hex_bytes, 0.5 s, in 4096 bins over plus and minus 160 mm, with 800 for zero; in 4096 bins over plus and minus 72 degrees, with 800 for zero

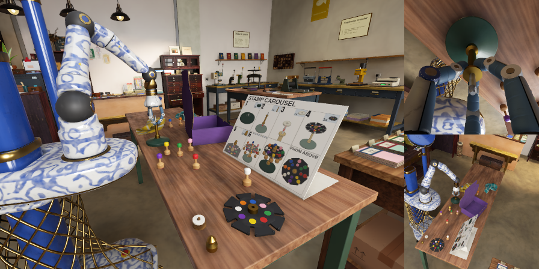R -267 249 992, 1 100 0, 74 0 -67, 11, tips 0 -14 146, 15 3 146, -8 8 145. Base. Camera 1191, -1 32 95, 100 4 0

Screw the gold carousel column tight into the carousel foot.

8037FF84B800800800FFF8007628458E482F87D78788B867800800800
